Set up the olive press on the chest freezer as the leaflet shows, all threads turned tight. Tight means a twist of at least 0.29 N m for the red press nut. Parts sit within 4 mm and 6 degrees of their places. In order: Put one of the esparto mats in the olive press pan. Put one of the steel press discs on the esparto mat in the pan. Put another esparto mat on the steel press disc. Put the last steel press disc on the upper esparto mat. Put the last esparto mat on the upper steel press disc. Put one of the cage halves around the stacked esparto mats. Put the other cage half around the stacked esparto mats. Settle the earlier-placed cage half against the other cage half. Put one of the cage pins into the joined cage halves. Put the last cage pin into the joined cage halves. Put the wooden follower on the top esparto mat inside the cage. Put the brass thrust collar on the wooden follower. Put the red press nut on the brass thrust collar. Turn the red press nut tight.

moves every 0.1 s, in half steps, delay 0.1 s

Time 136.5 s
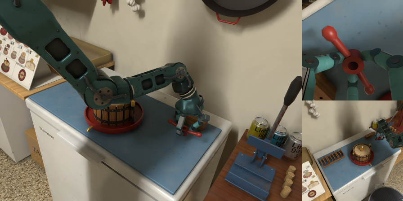C533 R545633416500600500400499505028t500479652i521512652m481511651e473576380

R426436544499476503500t500532480i462478470m537479470
R417440549499472503500m537479471
R414442548499470504500i462479471
R412442547501470504500
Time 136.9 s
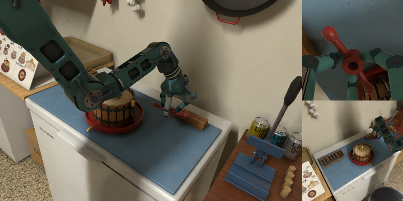C533 R529620425499600499401498487028t500479652i520512651m481511651e466579381

R411444545501470502500
R407448544501470502500
R404454543501468502500
R400460542503466501500
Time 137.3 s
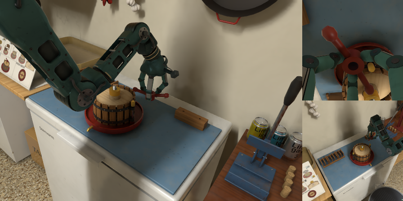C533 R509608435498600499407498465028t500479652i520512651m481511651e459581383

R397466541503466501500
R397478539500464500500
R400488536499466498500i461479471m537479471
R415498531501472497500i461479471m537479471
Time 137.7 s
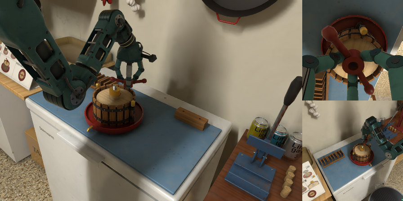C533 R487602443499600499419499441028t500479652i520512651m481511651e451582385

R438504522502478499500i461479471m537479471
R468504510500488500500i461479471m537479471
Ri461479471m537479471
Ri461480471m537479471
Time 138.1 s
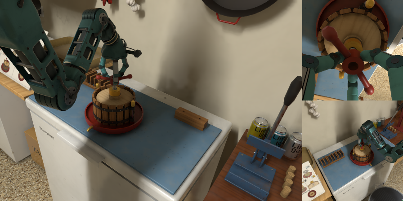C533 R476603447501600499427500431028t500479652i520512651m481511651e445583384

R502498499501500502500i461480471m537479471
R500498500i461480471m537480471
Ri461480471
R500500500i461480471
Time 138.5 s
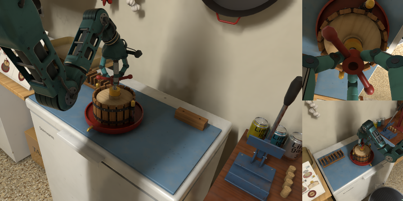C533 R476603447500600499428499431028t500479652i520512651m481511651e446583384

R500508500502500499500i461480471m537480471
R499516498503500501500i461480471m537480471
R499518498503500501500i461480471m537480471
R500514500502502499500i461480471m537480471
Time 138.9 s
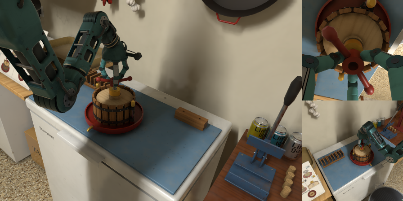C533 R476606447499600500427500431028t500479652i520512651m481511651e445584383

R500508500500516500500i461480470m537480471
R500504500500534500500i461480471m537480471
R500504500500550500500i461480471m537480471
R500504500500562500500i461481471m537480471
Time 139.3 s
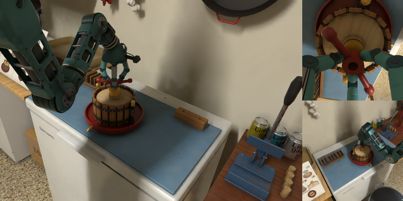C533 R476607447500600501417501444028t500479652i520512651m481511651e445584383

R500504500500566500500i461481471m537480471
R500504500500566500500i461481471m537480471
R500504500498556501500i461481471m537480471
R500506500498544501500t500525486i468485480m530484480
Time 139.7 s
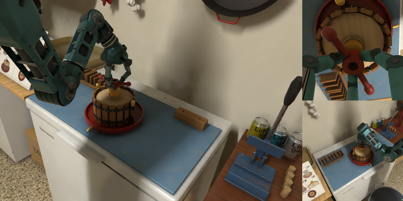C533 R476607447501600501401501488028t500479652i520512651m481511651e444582388

R500506500500526500500t500509496i488494495m511494495
R500506500500510500500t500499500i500500501m500500501
Rt500499500i501500500m499501500
Rt500499500i501501500m499501500
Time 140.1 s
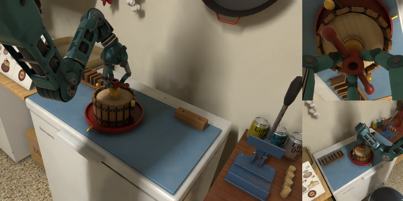C533 R476607447501600501400501504031t500477652i522513652m480512652e444581391

Rt500498499i501501499m499501499
Rt500495500i504502500m496502500
Rt500494500i505503500m495503500
Ri504502501
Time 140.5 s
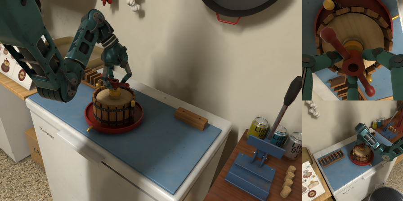C533 R476608447501600501400501504038t500473652i525514652m477513652e444581391

Rt500498501i501500501
hold
hold
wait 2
R500478500500496500500t500506500i495497500m503498501
